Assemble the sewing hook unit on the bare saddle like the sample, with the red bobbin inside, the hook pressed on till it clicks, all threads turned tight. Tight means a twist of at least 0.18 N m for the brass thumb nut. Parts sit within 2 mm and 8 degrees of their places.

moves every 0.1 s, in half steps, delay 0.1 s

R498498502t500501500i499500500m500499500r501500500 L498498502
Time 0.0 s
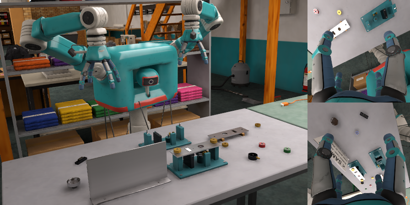C517 R448556502499600500576500565126t500427623i572500623m500572623r428500623e386515536 L535548563500600499424500434126t500573623i573500623m500427623r427500623e565509628

R496506496500498500500t500509500i491500500m500491500r509500500
R491520487500494500500t500512500i488500500m500488500r512500500
R484546473500484498500t500511499i489500499m500489499r511500499
R475572458500476500500t500508499i490500499m500490499r510500499 L500496500
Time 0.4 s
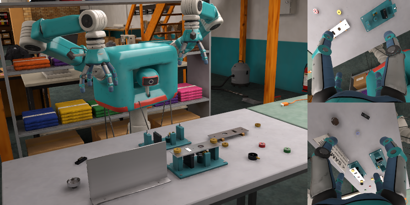C517 R447559500500600500573500568111t500437624i562500624m500562624r438500624e386516535 L534548564500600500424500434126t500573623i573500623m500427623r427500623e565509628

R468588445498468500500t500506500i489500500m500489500r511500500
R467596441498462500500t500505500i488500500m500488500r512500500
R467600441500458500500t500505500i488500500m500488500r512500500
R467600439500458500500t500506500i488500500m500488500r512500500
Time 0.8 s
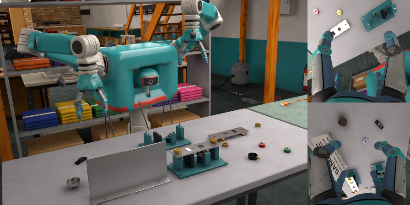C517 R440580488499600500554500584091t500445623i549500623m500549623r451500623e384521533 L535548563500600499424500434126t500573623i573500623m500427623r427500623e565509627

R465602439498458498500t500508500i489500500m500489500r511500500
R467600441498458498500t500509500i495500500m500495500r505500500
R468598445498462500500t500509500i495500500m500495500r505500500
R472594448498466500500t500510500
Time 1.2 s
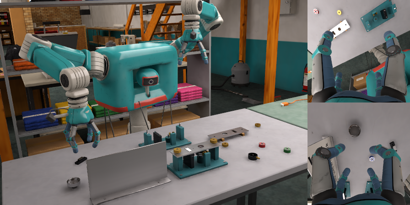C517 R433602475500600501525499597071t500455623i539500623m500539623r461500623e388526528 L535548563500600499424500434126t500573623i573500623m500427623r427500623e565509627

R477578462498474500500t500505499i490500498m500490498r510500498
R486554479498482500500t500517495i472500490m500472490r528500490
R495528492498490500500t500506500i493500499m500493499r507500499
R498508498t500499501i509500502m500509502r491500502
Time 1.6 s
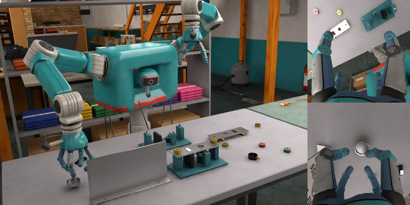C517 R428618467500600500508500600037t500470621i520500619m500520619r480500619e394533523 L535548563500600499424500434126t500573623i573500623m500427623r427500623e565509627

hold
L498498502
hold
hold
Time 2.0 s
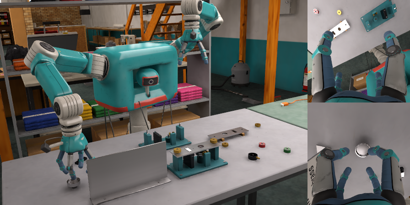C517 R428618467500600500508500600058t500464623i535500623m500535623r465500623e394533523 L535548563500600500424500434126t500573623i573500623m500427623r427500623e565509627

hold
R500494504
hold
R498496502
hold
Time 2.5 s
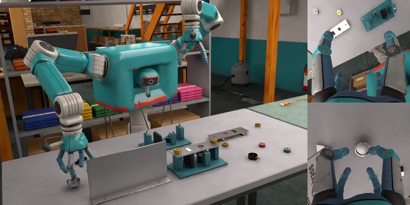C517 R428618468500600500508500600059t500464623i536500623m500536623r464500623e394533523 L535548563500600500424500434126t500573623i573500623m500427623r427500623e565509627

hold
R484510501
R472522500
R476532500
R492534501
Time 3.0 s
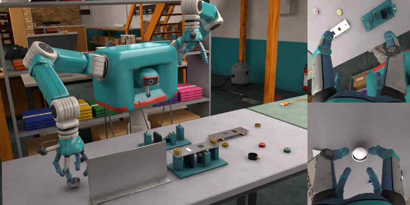C517 R424623467500600500508500600059t500464623i536500623m500536623r464500623e393535523 L534548563500600500424500434126t500573623i573500623m500427623r427500623e565509627

R500530502
R500522502
R500514502
R500506500
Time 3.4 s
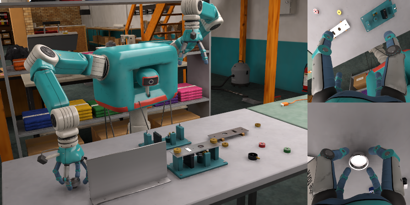C517 R424628468500600500508500600059t500464623i536500623m500536623r464500623e394537522 L535548563500600500424500434126t500573623i573500623m500427623r427500623e565509627

hold
hold
hold
R496492500
R496488500502500500500
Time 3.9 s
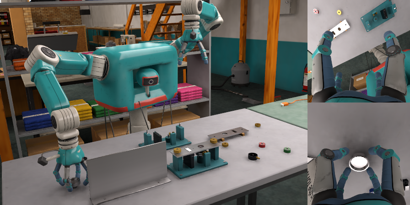C517 R424629467500600500508500600059t500464623i536500623m500536623r464500623e395537521 L535548563500600500424500434126t500573623i573500623m500427623r427500623e565509627

hold
R500496500
hold
hold
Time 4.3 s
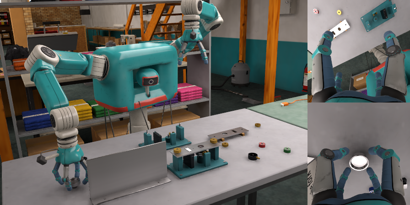C517 R424627467499600500508500600059t500464623i536500623m500536623r464500623e395537521 L535548563500600500424500434126t500573623i573500623m500427623r427500623e565509627

Rt500503500i496500500m500496500r504500500 L511500513
R498494502500498498500t500511500i489500500m500489500r511500500 L528504528
R502476504498492498500i489500500m500489500r511500500 L553508546
R507458511498484500500t500511500i489500500m500489500r511500500 L569510564
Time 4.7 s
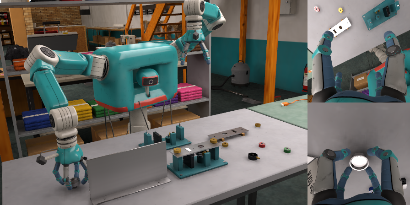C517 R424627467500600501506499600047t500471623i530500623m500530623r470500623e394537521 L539549567500600499424500434126t500573623i573500623m500427623r427500623e569509630

R533446535500468500500t500508498i487500496m500487496r513500496 L582512575
R559446563500454500500t500502500i498500500m500498500r502500500 L588514579
R580456581500442500500t500507497i490500496m500490496r510500496 L590516581
R587470589500434500500t500518491i475500486m500475486r525500486 L590516583e557514595
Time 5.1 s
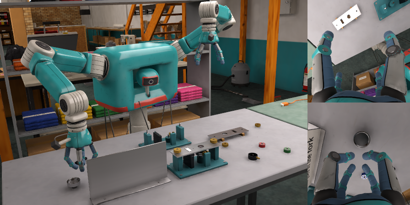C517 R433617476500600500479500598028t500479622i520500622m500520622r480500622e391533525 L557552583500600499425500434126t500573623i573500623m500427623r427500623e585511646

R591478591500430500500t500502499i496500499m500496499r504500499 L588514581e547514596
R593480594500430500500t500508496i488500494m500488494r512500494 L588514581e541520594
R593480594500432500500t500489506i514500507m500513507r486500507 L590516579e533522593
R591482593500432500500m500512506 L592516580
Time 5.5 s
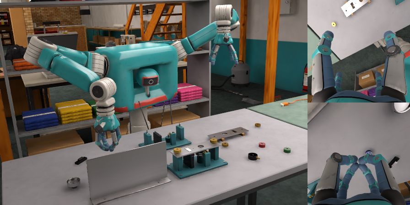C517 R454612496500600500433500574006t500489618i507500616m500508617r493500616e394529524 L577556601500600499424500434126t500573623i573500623m500427623r427500623e596515667

R591482593500438500500i513500506r487500506e564482483 L590516581
R591482593500448500500e576480484 L586514581
R591482593502464500500e585480487 L582514577
R591482593502478500500e593482491 L575512568
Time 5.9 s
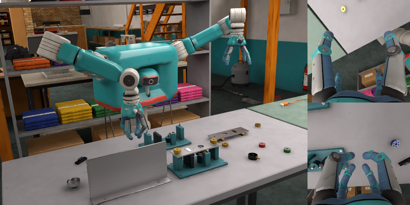C517 R474609516499600499408500539028t500479623i521500623m500520623r479500623e407525521 L597560618500600499424500434126t500573623i573500623m500427623r427500623e600520687

R593482594500490498500e600482498 L556508551
R591488591e606486504 L538504533
R583504587502500500500e608496509 L517500515
R572524574e601508512
